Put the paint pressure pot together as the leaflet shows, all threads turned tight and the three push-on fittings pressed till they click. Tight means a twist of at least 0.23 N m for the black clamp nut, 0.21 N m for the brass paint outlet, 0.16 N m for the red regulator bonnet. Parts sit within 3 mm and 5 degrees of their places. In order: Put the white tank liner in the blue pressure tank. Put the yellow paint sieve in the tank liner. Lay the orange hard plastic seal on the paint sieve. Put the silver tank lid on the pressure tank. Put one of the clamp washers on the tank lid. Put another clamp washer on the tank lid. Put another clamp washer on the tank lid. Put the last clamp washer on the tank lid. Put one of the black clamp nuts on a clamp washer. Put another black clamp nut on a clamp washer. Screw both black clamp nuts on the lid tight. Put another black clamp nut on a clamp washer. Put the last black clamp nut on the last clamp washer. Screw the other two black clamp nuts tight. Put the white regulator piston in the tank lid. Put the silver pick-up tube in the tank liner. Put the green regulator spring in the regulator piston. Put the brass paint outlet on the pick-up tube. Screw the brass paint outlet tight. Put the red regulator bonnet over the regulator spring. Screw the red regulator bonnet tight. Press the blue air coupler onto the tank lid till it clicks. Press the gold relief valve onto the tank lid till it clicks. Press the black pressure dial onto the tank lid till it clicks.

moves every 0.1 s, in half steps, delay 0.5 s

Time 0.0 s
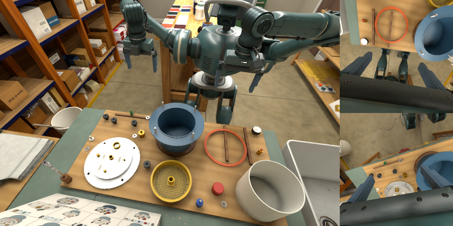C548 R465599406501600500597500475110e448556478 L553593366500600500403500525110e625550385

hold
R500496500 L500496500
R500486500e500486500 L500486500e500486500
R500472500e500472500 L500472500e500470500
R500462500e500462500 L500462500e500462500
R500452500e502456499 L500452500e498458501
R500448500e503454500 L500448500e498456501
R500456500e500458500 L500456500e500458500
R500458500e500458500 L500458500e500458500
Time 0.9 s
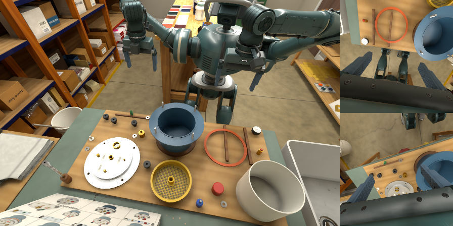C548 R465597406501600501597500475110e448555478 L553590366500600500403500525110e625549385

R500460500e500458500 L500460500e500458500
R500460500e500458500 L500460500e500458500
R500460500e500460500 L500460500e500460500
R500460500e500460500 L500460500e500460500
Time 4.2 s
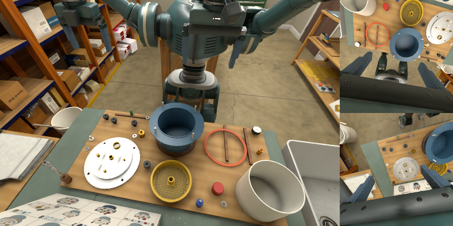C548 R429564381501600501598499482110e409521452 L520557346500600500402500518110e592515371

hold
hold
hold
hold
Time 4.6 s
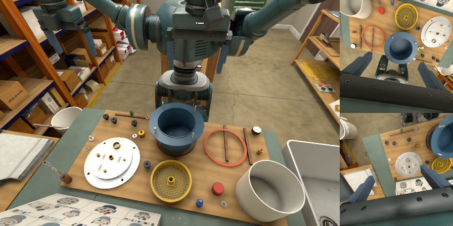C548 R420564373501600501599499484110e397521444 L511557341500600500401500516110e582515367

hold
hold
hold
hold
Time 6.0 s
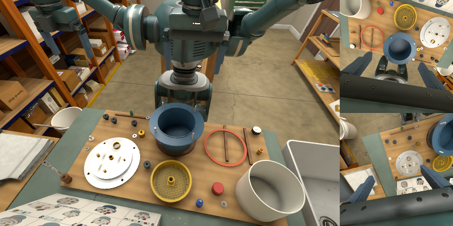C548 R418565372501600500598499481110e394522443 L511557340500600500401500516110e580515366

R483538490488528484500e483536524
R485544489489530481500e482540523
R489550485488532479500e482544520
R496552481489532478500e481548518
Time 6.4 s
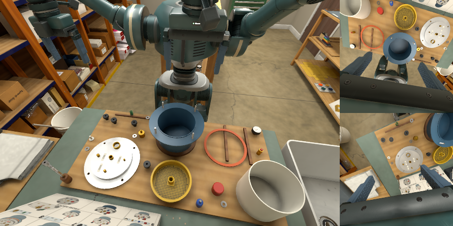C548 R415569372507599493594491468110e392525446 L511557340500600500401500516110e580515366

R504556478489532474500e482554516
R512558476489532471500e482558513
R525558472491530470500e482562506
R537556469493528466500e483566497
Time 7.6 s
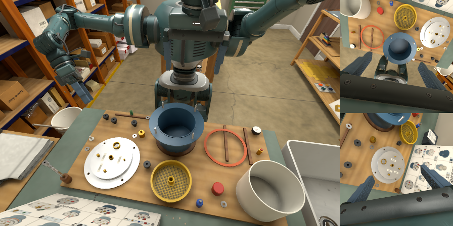C548 R425603356548578459534441427110e381560453 L511557340500600500401500516110e580515366

R564512466517482507500e521518396
R561506468518480514500e527504394
R555502470517480520500e532488398
R550498474515482524500e537476404
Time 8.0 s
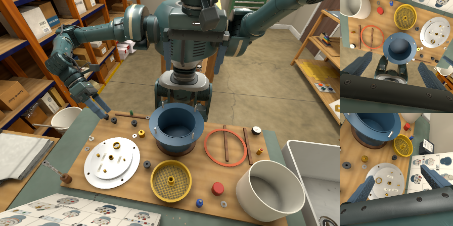C548 R441610347561571466524442422110e380575439 L510557340500600500401500516110e580515366

R542492477513484528500e542466411
R534488478509488530500e543460422
R528486480506490533500e544454431
R522484482505492534500e544452441
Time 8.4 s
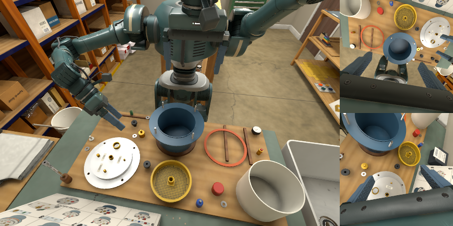C548 R455612340559580485539456419110e385580416 L510557340500600500401500516110e580515366

R514482482503494532500e542450452
R510480483501496529500e539448462
R505480486500498527500e537458469
R502480489499498526500e535464473
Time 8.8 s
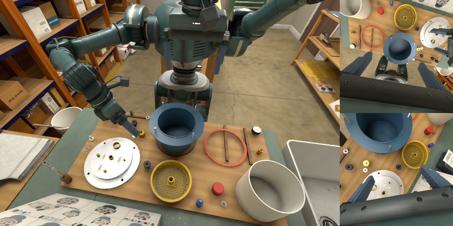C548 R464610335541591499556474421110e394573396 L511557340500600500401500516110e580515366

R500484490498500521500e529470479
R500486490499500516500e522476486
R501488494498500511500e517482490
R500492497499500508500e511488495
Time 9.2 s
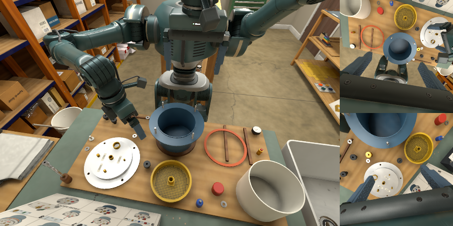C548 R467606331517598501564490424110e404562385 L511557340500600500401500516110e580515366

Re503492500
hold
hold
R500500500
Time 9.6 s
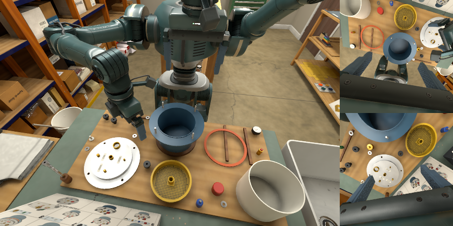C548 R467602329502600500565499424110e410555380 L511557340500600500401500516110e580515366

R500500500500500500460 L500500500500500500460
R491506494500500500460 L505510494500498500460
R476514488500500500460 L514520485500498500460
R456524473500500500460 L529538472500496500460
R436534460500500500460 L541556458500492500460
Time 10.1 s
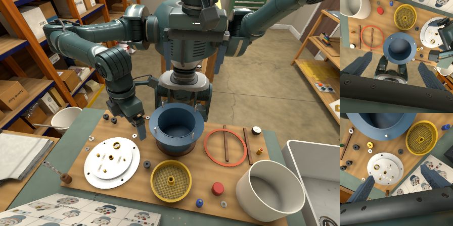C548 R467602329500600500565500424110e412553380 L510557340500600500401500516110e580515366

R427542457502500499464 L548568451500490500460
R426542455 L550572447500490500460e537532486
R441532466 L551572448500490500463e533530488
R462520478 L551570448500490500500
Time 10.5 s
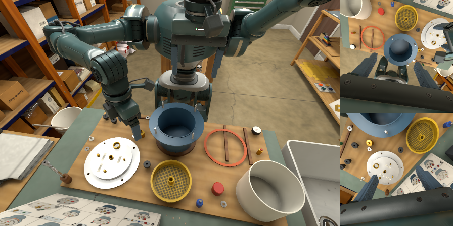C548 R464604327500600500565500424085e411554380 L513560338500600500401500514083e582516365

R480510490 L553570447500490500500
R495504496 L553570447500488500500
L551570448499490498500
L553572447499490498500
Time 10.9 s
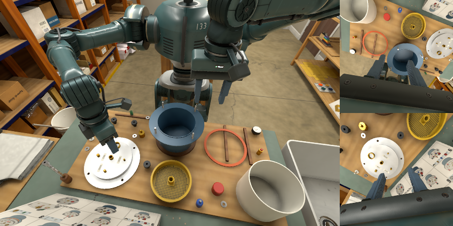C548 R448612317501600501565500424049e408559381 L523575327500600500400500507047e590523362

L553570447498490501500e515532489
L553572447500490500500
L551570448499490498500
L550570449499490498500
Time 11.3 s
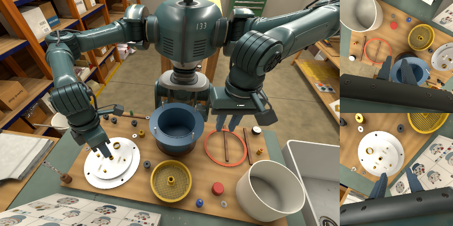C548 R445614315501600501565500424044e408560381 L534589317500600501400500500024e597532359

L549568448498490501500
L547564452498490501500
L538550463500492500500
L524534475499496498500
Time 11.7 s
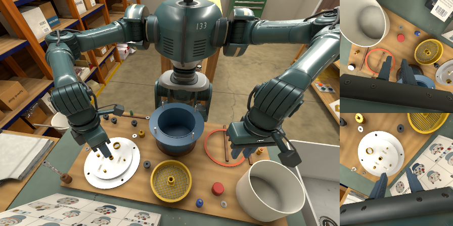C548 R445614315500600500565500424044e408560381 L547607304500600501400500491024e600540356

L511516487
hold
hold
L498506501500498500492
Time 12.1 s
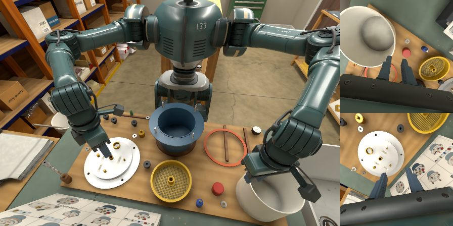C548 R445614315500600500565500424044e408560381 L558622293500600501401500483024e600549353

L498512501
L498520501
L497526500
L497528500
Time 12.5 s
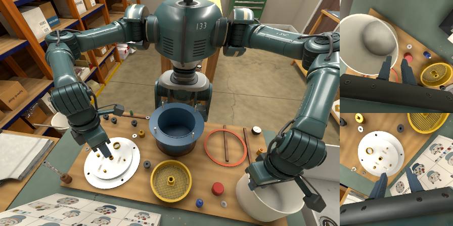C548 R445614315500600500565500424044e408560381 L560625291500600500402500482024e600553352

L498526501
L500518500
L500510500
L500506500
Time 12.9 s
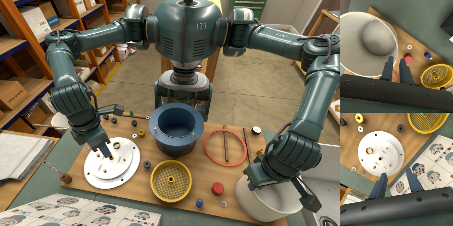C548 R445614315500600500565500424044e408560381 L560629291500600500402500481016e600554352

hold
hold
L500500500501500502484
hold
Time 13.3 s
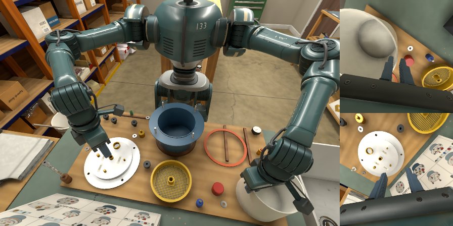C548 R445614315500600500565500424044e408560381 L559633291500600500402500481016e599556351

hold
hold
hold
hold
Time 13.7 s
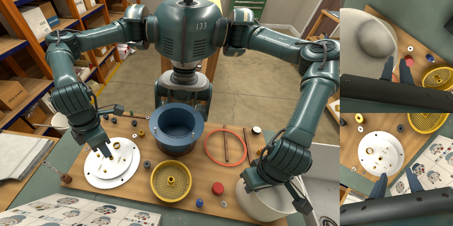C548 R445614315500600500565500424044e408560381 L559634291500600500402500481016e599557351

hold
hold
L500490500500498500500
L498478501500496500500e501482504
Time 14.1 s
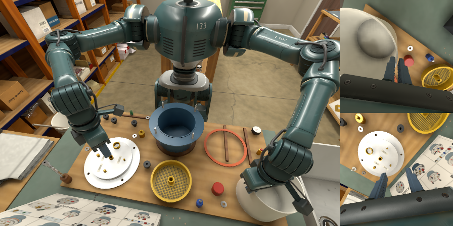C548 R445614315500600500565500424044e408560381 L559634291500600501402500481009e599557351

L493458507499490498500e502470506
L483440514499484498500e501460509
L473426524499478498500
R500500500 L461420535500472500500
L452424542500470500500
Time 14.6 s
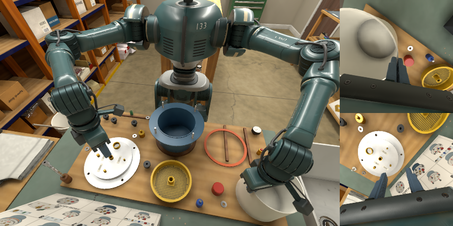C548 R445614315500600500565500424044e408560381 L559633291499600501402499481003e599557351

L446432549502470499500
L441434552502470499500
L440436553500470500500
L440436553499470498500
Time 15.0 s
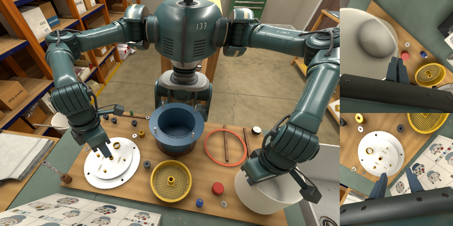C548 R445614315500600500565500424044e408560381 L557624293499600500404499472003e600549353

L439436556502470499500e471452514
L439436556500472500500e469452515
L441438555500472500500e467454516
L440438553502470499500
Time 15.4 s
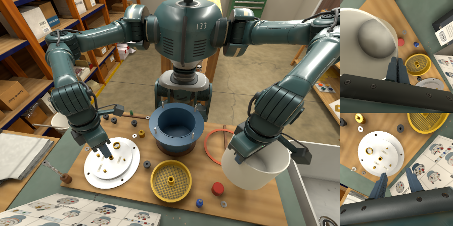C548 R445614315500600500565500424044e408560381 L544606304499600500415500448003e598539356

L440438553502470499500
L440440553500470500500
L441444555500470500500
L444456552500470500500e456462524
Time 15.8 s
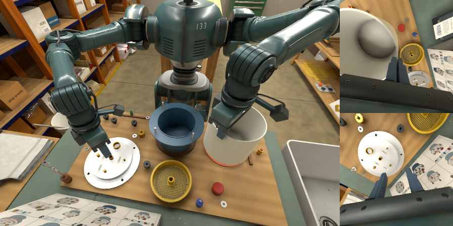C548 R445614315500600500565500424044e408560381 L531592316499600500429499430003e593529359

L449472546500468500500
L460498536502466499500
L468526528502466499500
L478554518500468500500
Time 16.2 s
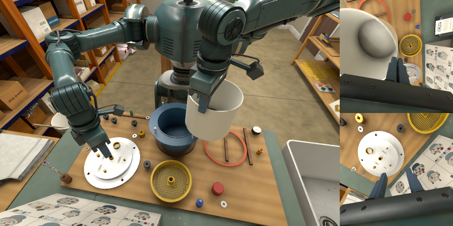C548 R445614315500600500565500424044e408560381 L517579328500600500447499415003e585520363

L488572511500470500500
L495578506503474500500e485512489
L498572501503478500500
L501552502502484499500
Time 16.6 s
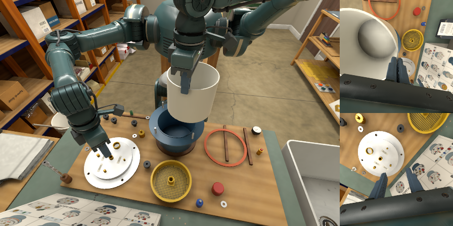C548 R445614315500600500565500424044e408560381 L506573338500600499470499405003e576513367

L501530502502490499500
L500514500
hold
L500498500
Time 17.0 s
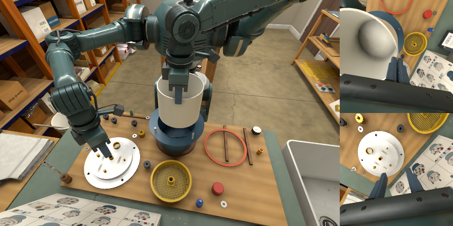C548 R445614315500600500565500424044e408560381 L503586341500600499490499400003e572515366

hold
hold
hold
L500500500503500500500
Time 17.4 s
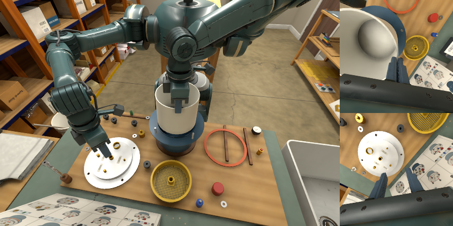C548 R445614315500600500565500424044e408560381 L503596341500600499501499400003e570516364

L500504500506500501500
L500510500
L501510502
L501510502
L500510500
L500510500503500500500
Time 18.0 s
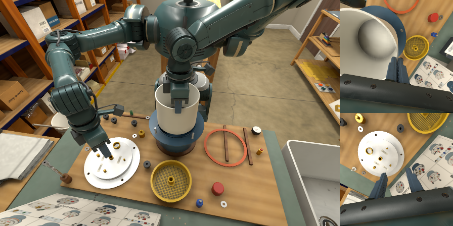C548 R445614315500600500565500424044e408560381 L503597341500600500501500400003e570517364

L500510500
L501510502
L500510503
L498508501
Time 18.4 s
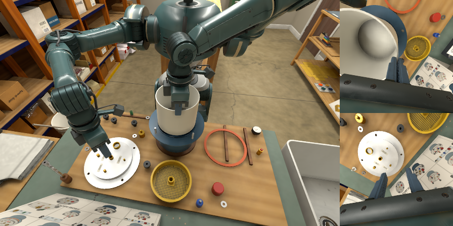C548 R445614315500600500565500424044e408560381 L503599341500600501501501400003e570518363

L500504500
hold
hold
L501500502
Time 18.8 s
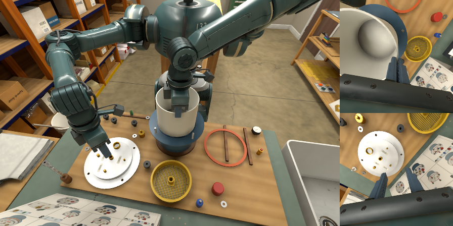C548 R445614315500600500565500424044e408560381 L503602341499600502501502400003e570519362

L500508500
L500518500
L501534502
L501548502e486512491
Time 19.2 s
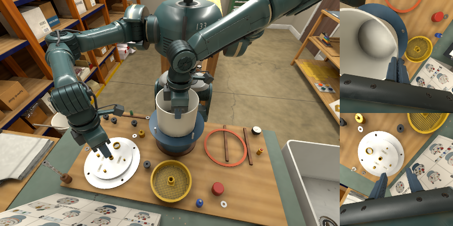C548 R445614315500600500565500424044e408560381 L503603341499600502501502400003e570520361

L500556503e482516488
L498558501
L500558500502502499500
L501556502
